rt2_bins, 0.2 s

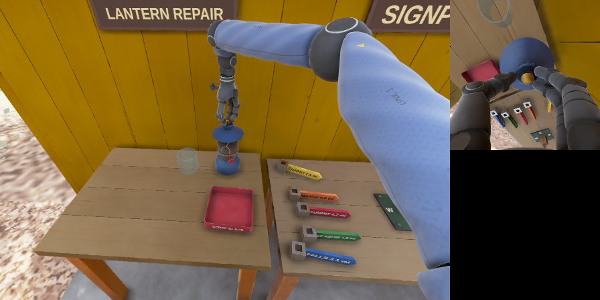R 970 64 314, 0 -1 -100, 88 -48 1, 33, tips 0 -28 177, 15 27 178, -15 27 178. Camera 145 5 801, 77 7 -63, 8 -100 0

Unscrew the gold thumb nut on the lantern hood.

0 128 128 128 128 128 128 214 128 134 128 128 122 128 128 122 128
